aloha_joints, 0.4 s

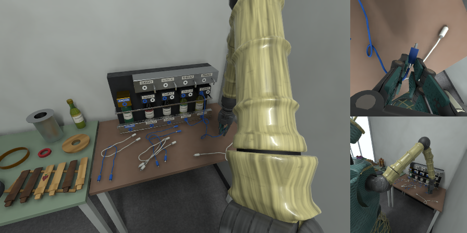R joints 144 32 -45 111 14 -18 11, 443 -750 119, 2 -10 -99, -97 -24 0, 14. Torso joints 639. Base. Head -42 37. Camera 115 -63 761, 59 -53 -60, -67 -74 0
[2.508, 0.555, -0.785, 1.931, 0.245, -0.316, 0.185, 0.12, 0.639, 0.000, 0.000, 0.000, -0.735, 0.646]

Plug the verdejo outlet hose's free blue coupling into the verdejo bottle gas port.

[2.618, 0.435, -0.760, 2.044, 0.153, -0.337, 0.078, 0.00, 0.639, 0.000, 0.000, 0.000, -0.732, 0.646]
